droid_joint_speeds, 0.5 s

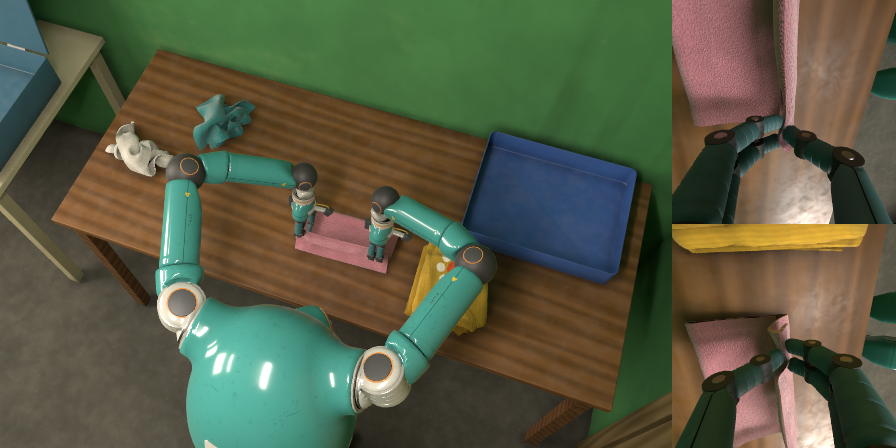R joints 102 49 -90 95 -77 78 65, 453 -101 94, -17 0 -99, -99 1 17, 0, tips 0 -8 143, 12 8 145, -12 10 146. L joints 109 50 -100 96 -71 71 -118, 452 122 92, -17 1 -98, -98 0 17, 0, tips 0 7 142, 12 -9 145, -12 -9 145. Torso joints 453. Base. Camera -292 -304 1775, 42 18 -89, 34 -94 -3

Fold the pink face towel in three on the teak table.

[-0.10, -0.26, 0.01, -0.65, 0.13, 0.15, -0.42, 1.00, 0.000, 0.000, 0.000, 0.000, 0.000, 0.000, 0.000, 0.000, 0.000, -0.13, -0.27, 0.00, -0.63, 0.17, 0.16, -0.40, 1.00, 0.000, 0.000, 0.000, 0.000, 0.000, 0.000, 0.000, 0.000, 0.000, 0.000, 0.000, 0.000, 0.000]
